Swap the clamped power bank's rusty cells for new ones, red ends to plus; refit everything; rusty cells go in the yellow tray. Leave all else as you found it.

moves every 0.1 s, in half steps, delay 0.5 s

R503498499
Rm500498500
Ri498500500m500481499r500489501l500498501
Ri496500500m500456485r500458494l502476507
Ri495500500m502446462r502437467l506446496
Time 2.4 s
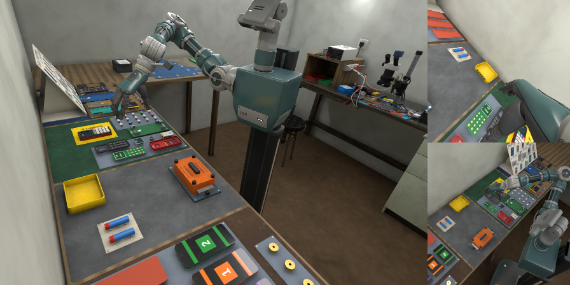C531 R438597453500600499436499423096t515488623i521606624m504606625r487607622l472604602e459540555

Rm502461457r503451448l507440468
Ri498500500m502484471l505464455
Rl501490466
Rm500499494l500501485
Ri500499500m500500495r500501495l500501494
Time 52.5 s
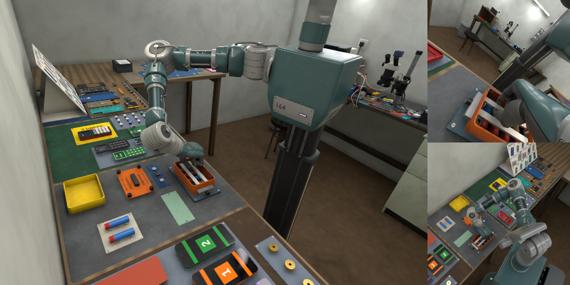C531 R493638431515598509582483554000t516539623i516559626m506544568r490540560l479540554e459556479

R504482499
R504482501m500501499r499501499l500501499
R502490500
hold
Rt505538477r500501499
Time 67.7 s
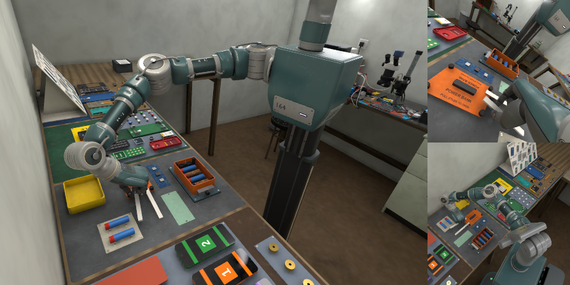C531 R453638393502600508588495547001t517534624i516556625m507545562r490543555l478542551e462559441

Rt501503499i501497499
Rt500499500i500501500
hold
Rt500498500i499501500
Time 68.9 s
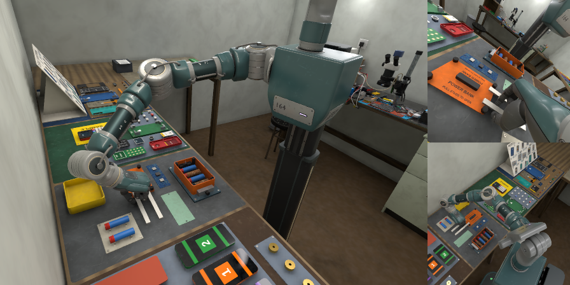C531 R453643392501600508585495552007t515530624i516560625m507545562r490543555l478542551e463562438

R513436507t500502500m500500509r500499508
R534444522t500505498i500494498m500500502r500501501
R555464539498500502500t500502500i499500500m500500501r500500501
R575480556496500501500i500502501
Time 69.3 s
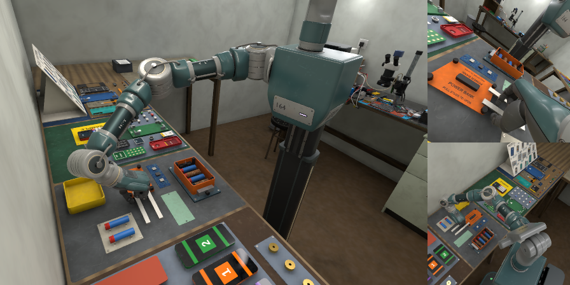C531 R453641392501600508585495552009t515528624i516561625m506544565r490541558l478541553e462561439

R586488565496502501500e488482581
R592494566496502499500i500501500e493482576
R592494564496502499500e498492573
R592494566494502499500e501496576
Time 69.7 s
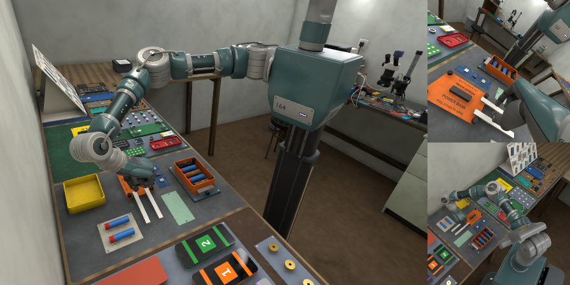C531 R459630396501600507585496553003t515533624i516558625m506543574r490540566l479539559e459554449

R590496566
R577500557496502499500
R562510543
R539532527498500500500
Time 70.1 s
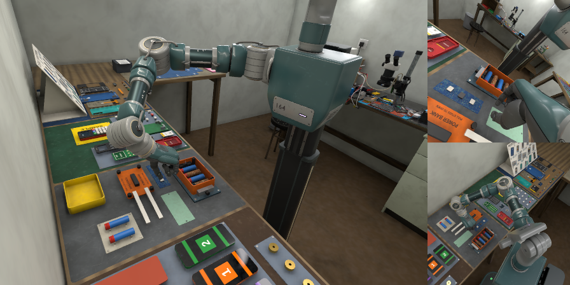C531 R479628411500600503585499552004t515533625i516560625m506544575r490540566l479539559e458550465

R520550513
R507550504
R504538501
R502528500
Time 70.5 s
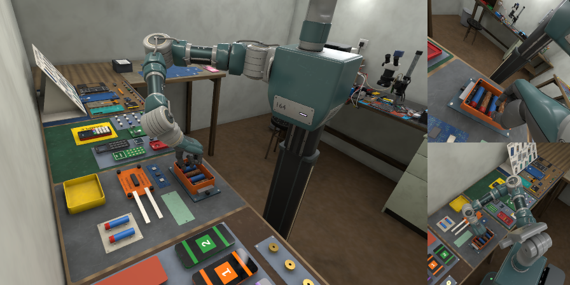C531 R492629421500600500586500551004t515533625i516560625m506544575r490540566l479539559e459550477

R504520501
R502512498503500503500
R502508500507500504500
R502504500515500507500
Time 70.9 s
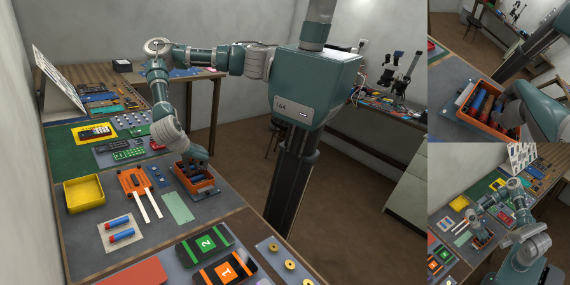C531 R494638423500600500586500551004t515533625i516560625m506544575r490540566l479539559e459555476

R500502500520500513500e496496462
R499500504523500516500t501499500
R496500507523500516500
R496500509518500510500i500501500
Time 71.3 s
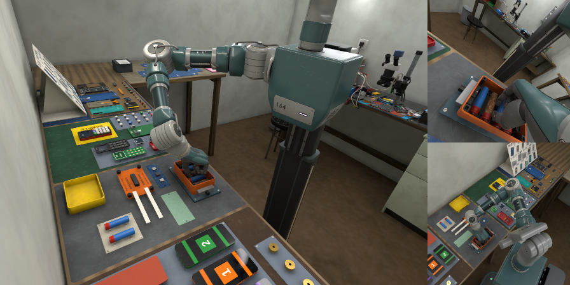C531 R494641423498600502586500551004t515533624i516560625m506544575r490540566l479539559e458556474

R495500511513500507500
R495500511507500504500t503497501
R495498511t504497501
R495494513i500499500
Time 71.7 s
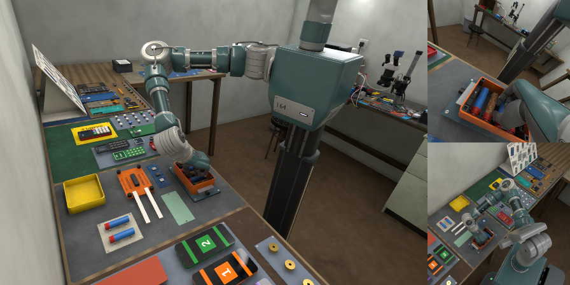C531 R494641423489598518586501551003t513534624i515561625m506544575r490540566l479539559e458555466

R495488513t505497501
R495482513t505496501
R495482513t506496501i500498500
hold
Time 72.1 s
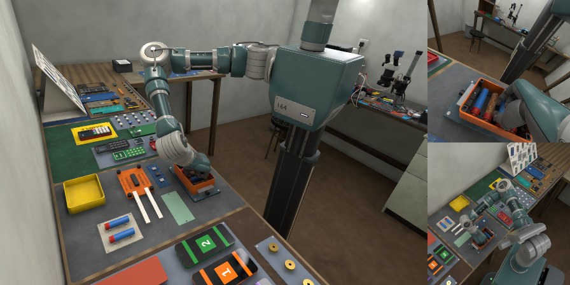C531 R494641423487597521586500551004t513534624i515562625m506544575r490540566l479539559e458555463

Rt506497501
hold
Rt507498501
hold
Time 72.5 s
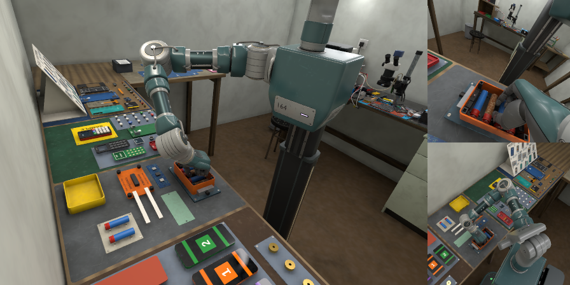C531 R494638423487597521586500551005t513533624i515561626m506544575r490540566l479539559e458554465

R496502507500500500500
R497498505495500497500
R499494504489500493500t508498501
R502490500484500490500
R502482500478500489500
R502478500476500486500i500501500
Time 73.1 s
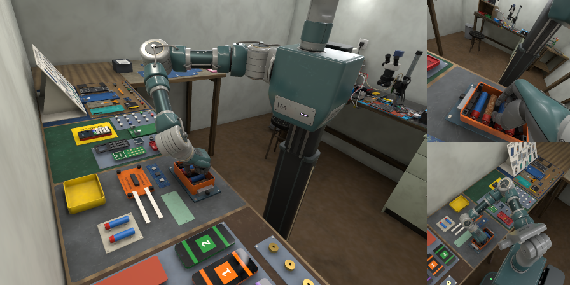C531 R494637424487597521586500551005t513532624i515561626m506544575r490540566l479539559e458554465

R505480495482500490500
R511486486489500493500t496501499e500490508
R521494470495500497500t494502499
R527500461
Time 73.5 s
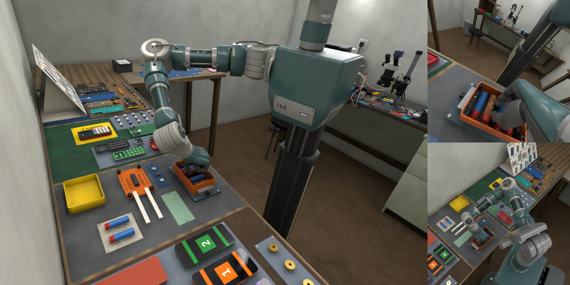C531 R494636423493599512586500551005t518532625i515560626m506544575r490540566l479539559e458553472

R523512470
R513524489
R504530499
R502530502
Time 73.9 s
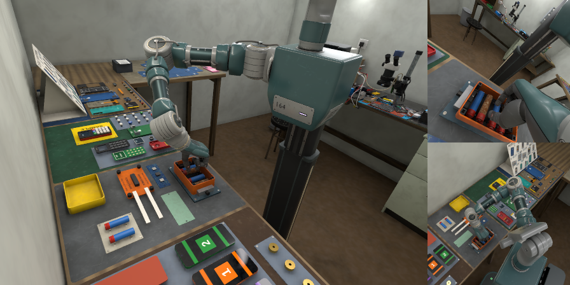C531 R495633422500600500586500551006t519531625i516561626m506544575r490540566l479539559e458552475

R502526500
R502520498
R502512498496500499500
R502508500493500496500
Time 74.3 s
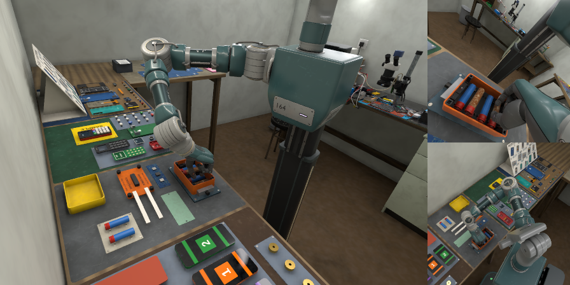C531 R498636416500600500586500551005t515532624i516561626m506544575r490540566l479539559e458554469

R504504501486500491500
R504502499480500487500
R505502497476500486500
R507502495476500486500
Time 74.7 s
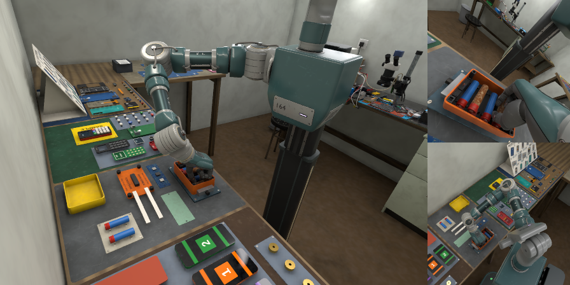C531 R498641416500600500586500551004t515534624i516560626m506544575r490540566l479539559e458556469

R508500494482500490500t499499501i499502500
R508500492487500493500i498502500
hold
R510500490497502497500t498498500i498502500
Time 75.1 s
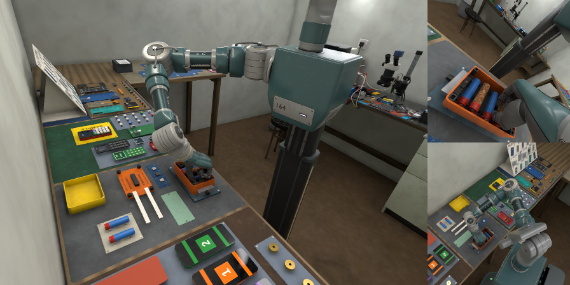C531 R498641416506599489586500551004t516533624i516560625m506544575r490540566l479539559e459557476

R511494488i497503500
R511488488t497498500
R511482488
R511480486i497504501
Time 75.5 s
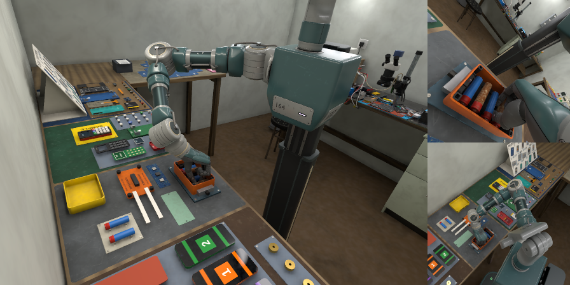C531 R498641416512597479586501552003t516533625i517560625m506544575r490540566l479539559e460558480

R509484486t497499500
Rt496500500i496505502
hold
Ri497506501
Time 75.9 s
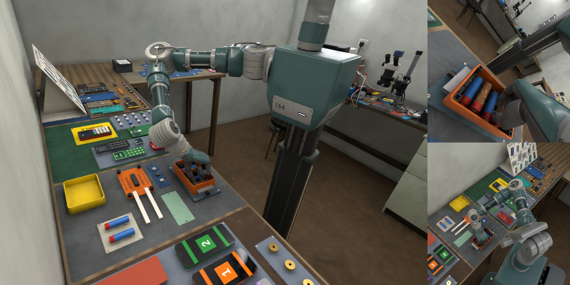C531 R498640417512597479586500551004t516532624i516559625m506544575r490540566l479539559e460558481

hold
Ri497506501
R508494492500500500500
R508492494502500502500
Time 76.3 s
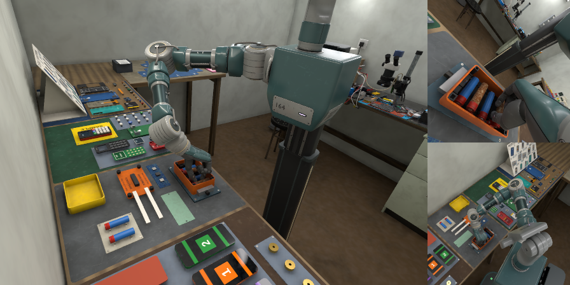C531 R499638416513597479586500551004t515532625i516559625m506544575r490540566l479539559e459557480

R505490495509500506500i497506501
R505484497516500510500
R505480497522500513500i497506500
R505476495522500513500
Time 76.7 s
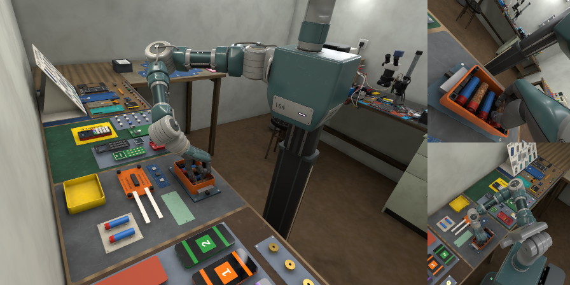C531 R499638416512597480586500551004t515533625i516560626m506544575r490540566l479539559e459557480

R508480492520500511500e494484462
R509484488515500507500i498499500e497488460
R515490479510500500500t501500500i500496500e499496461
R521496470507500495500t502500500e500506457
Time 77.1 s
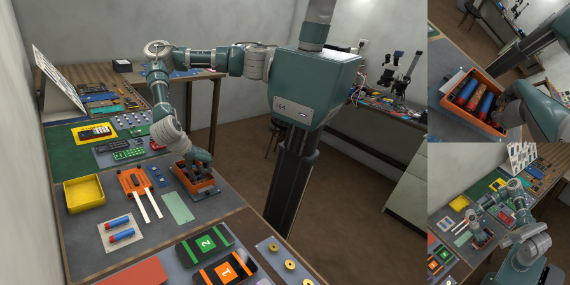C531 R499635416505600492586500552006t514533625i515564626m506544575r490540566l479539559e459555475

R521504472503500495500i500497499e501506461
R512510482i500498499e501508478
R506512493500500498500t501500500
R504518501
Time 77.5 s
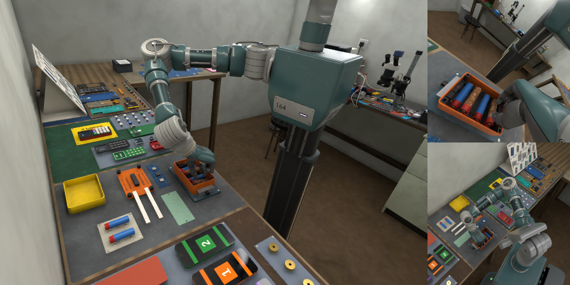C531 R500633413502600501586498552007t513532625i515564626m506544575r490540566l479539559e458553467

R501514504
R498508508
R495500511
R493496515
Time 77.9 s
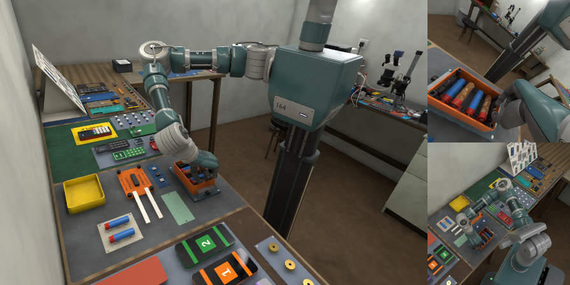C531 R503634409504600503586495552005t515533625i515561625m506544575r490540566l479539559e458555461

R492496517
R492496517
R494494515
R495494511t501500500
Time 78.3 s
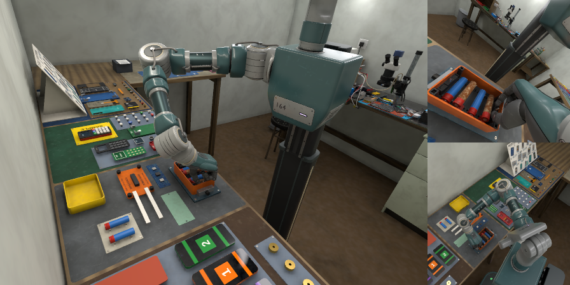C531 R502636411505600503586494552005t515533624i515561625m506544575r490540566l479539559e458555462

R496498509t503500500
Rt504500500
Rt506500500
Rt507499501
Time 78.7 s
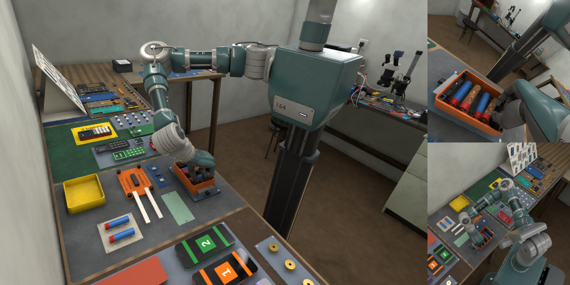C531 R500635414505600503585495552004t512533624i515561625m506544575r490540566l479539559e458555466

R502502502t508499501
R504504499
R505506495t509499501
R506510493t509499501
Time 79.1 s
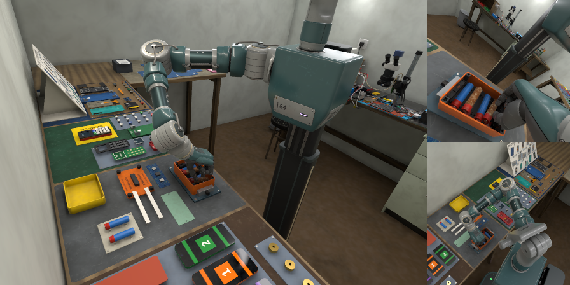C531 R499635415505600502585495552003t511534624i515561625m506544575r490540566l479539559e458554467

R508512494
R507512495t508499500
R505514497t507499500
R502514500
Ri500501501
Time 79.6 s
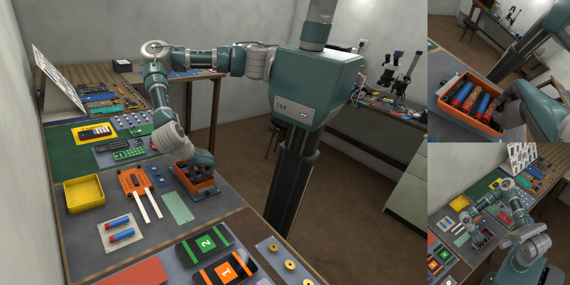C531 R500635414505600502585495552004t513533624i515561625m506544575r490540566l479539559e458555466

R502508502t503501500
R502502502t501501500i500502501
R502490502500502502500t500501500
R501476504500504502500t499499500i499503500
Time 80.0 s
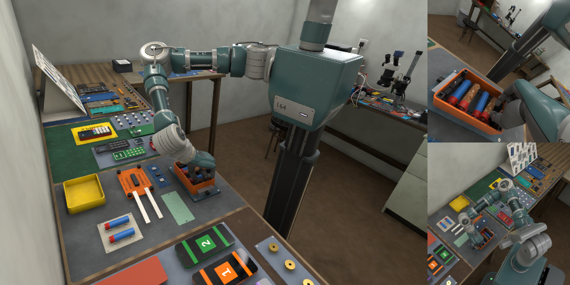C531 R501636412505600503585494552005t518532625i516560625m506544575r490540566l479539559e458556464

R500470510500516502500t499495500i499505500
R495476515500532502500t498495500
R488480524499552504500t497497500i500502500
R483480531499568506500
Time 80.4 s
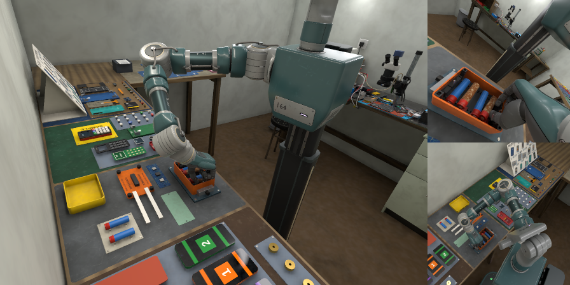C531 R501636412505600503586494551005t519533625i515561626m506544575r490540566l479539559e458555464

R482478535500574508500
R482478533502574509500
R486482526509572516500
R488486516517570524500
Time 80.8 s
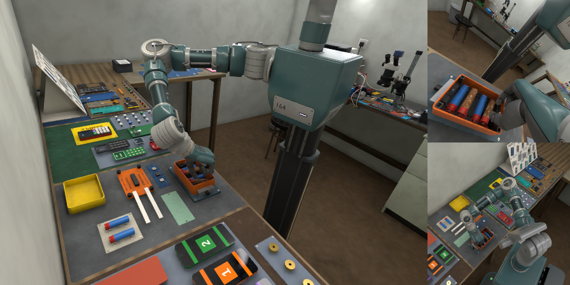C531 R499632415504600501593496537011t517528625i515565626m506544575r490540566l479539559e458553475

R490490506526568529500
R489492502533566528500
R489496502537566525500
R489502502540566521500e486480462
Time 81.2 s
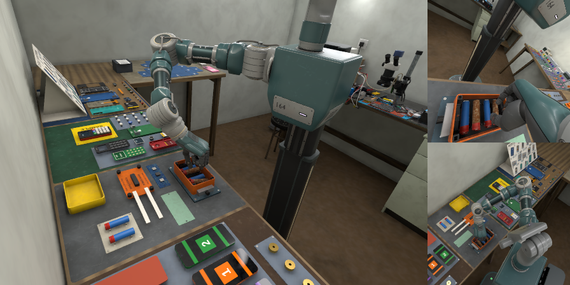C531 R495627421499600501599502486011t515528625i515565626m506544575r490540566l479539559e464551497

R489510502535558516500e485480460
R492516500528546511500
R498522502517528506500
R500526502507514504500
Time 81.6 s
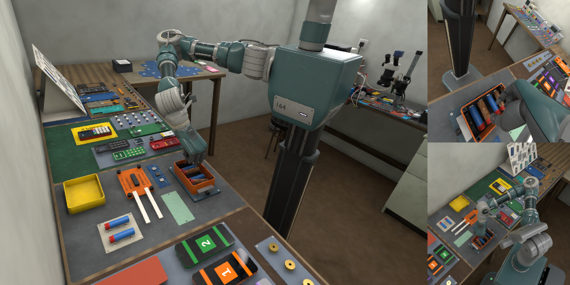C531 R491625424486596524579526445011t515528625i515565626m506544575r490540566l479539559e464549498

R502520500
R502508500500500500500
R504500499
hold
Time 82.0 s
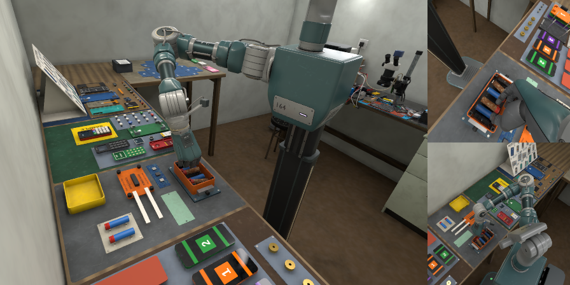C531 R489627425491586550552547428011t515528625i515565626m506544575r490540566l479539559e462546490

hold
hold
R502500500
hold
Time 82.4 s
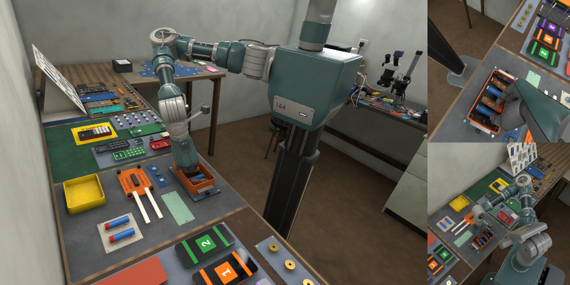C531 R489631425492585552549549428011t515528625i515565626m506544575r490540566l479539559e461547490

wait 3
R503508497
R503518497
R503526497
R502528498
R502526500
R501520504
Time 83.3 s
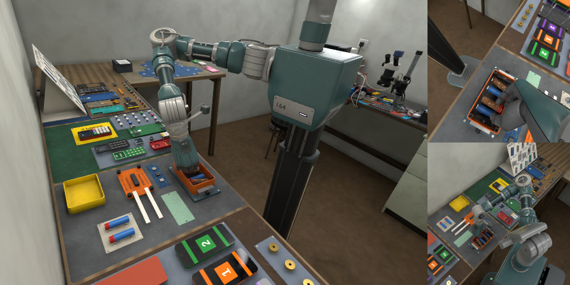C531 R489631425492585552549549428011t515528625i515565626m506544575r490540566l479539559e461547489

R498512508
R499508512
R496508516i499503500
R497506514r499500499
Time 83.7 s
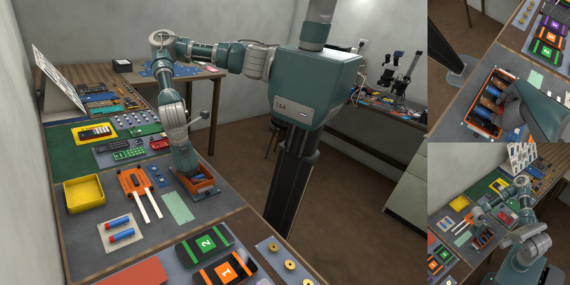C531 R489636425492585552549549428011t515528625i515565626m506544575r490540566l479539559e461549487

Ri499503500
hold
Ri500501500
hold
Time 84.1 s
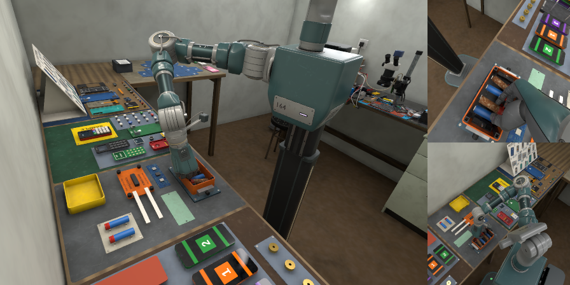C531 R488638425492586551549548427010t515528625i516563625m506544575r490540567l479539559e461550489

Rt500504500i500498500
Rt500506500i500496500
Rt500506500i501495500
Rt500505500i501495500
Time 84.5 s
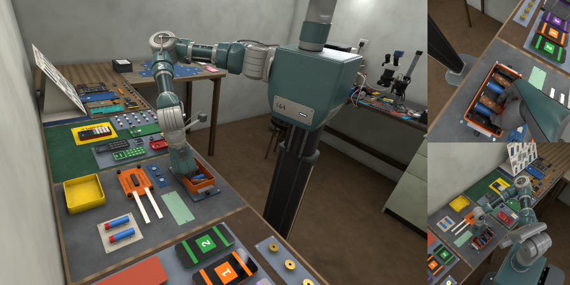C531 R487638426492585552549548427012t515528625i515565625m506544575r490540566l479539559e461550489

Rt500504499i500496499m500500499
Rt501509497i501491497m500500497r500500498l500500498
Rt501514495i502486495r500500497l501500497
Rt501514495m500500497
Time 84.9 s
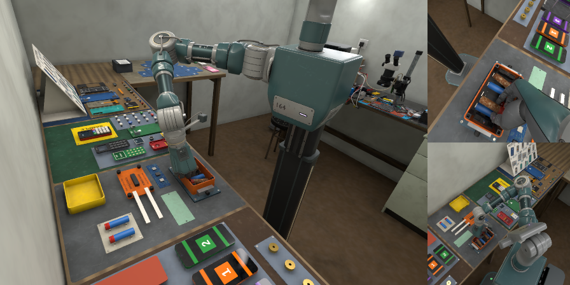C531 R487639426492585552549548428007t515532625i515563626m506544575r490540566l479539559e461550489

Rt501515495i502486495m500500497r500500497l501501497
Rm500500497r500500497
Rm500500497l500500498
Rm500500497r500500497l500500498
R505498505500500500500
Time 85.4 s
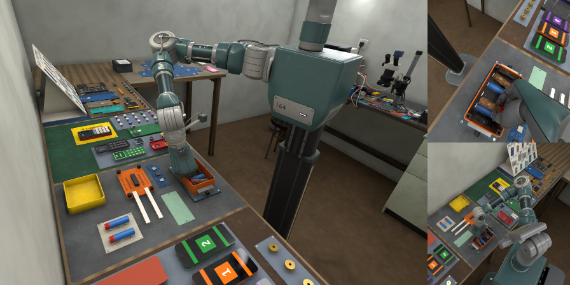C531 R487639426492585552549549428004t515534624i515562625m506544572r490540564l479539557e461550489

Rm500500497r500500497l500501498
hold
R505492503m500500497r500501497l500501498
R505482503
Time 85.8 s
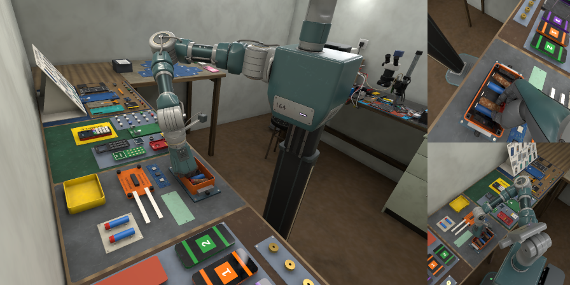C531 R487639426492585552549549428004t515534624i515561625m506544568r490541562l479540555e461550489

R505464503
R502454500t501512496i502487496m500501499r499501498l500501499
R500456498t500508498i501492498
R502466498t500507498r500501499e504486509
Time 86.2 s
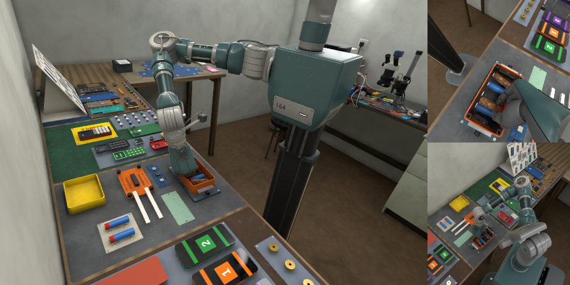C531 R487638426492585552549549427004t515534624i515562625m506544565r490541559l479541552e461550489

R504480499t501509498i502491498l500500501e502486502
Rt501511497i502489497e501496504
Rt502512496i502488496
Rt502513496i502486496l501500500
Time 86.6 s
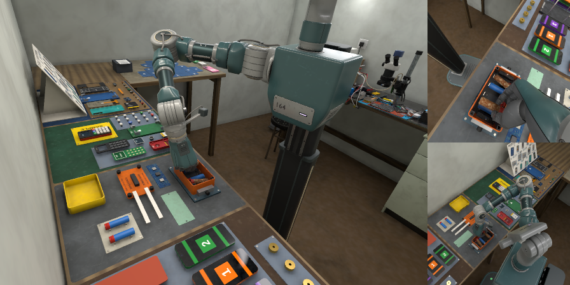C531 R487631427492585552549548427005t515534624i515562625m506545563r490542556l478542551e462548492

Rt502514495i502485495
hold
R502500498
R500500498
